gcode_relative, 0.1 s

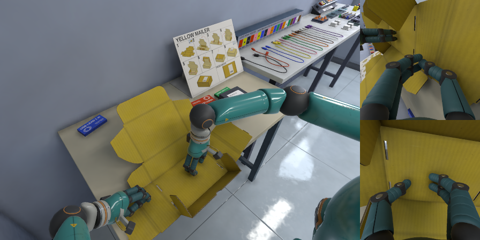R 511 146 820, 0 0 -100, -27 96 0, 36, tips 0 -27 145, 12 26 147, -12 26 147. L 508 362 832, 13 -76 -63, -10 63 -77, 0, tips 0 6 144, 12 -3 146, -12 -3 146. Base. Camera 201 453 1444, 58 -44 -68, -60 -80 0

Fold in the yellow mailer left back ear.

T1 G91 G1 X0.0 Y0.0 Z0.0 A0.0 B0.0 C0.0 S41.6
T2 G91 G1 X17.2 Y9.9 Z1.9 A1.4 B0.4 C0.6 S0.0
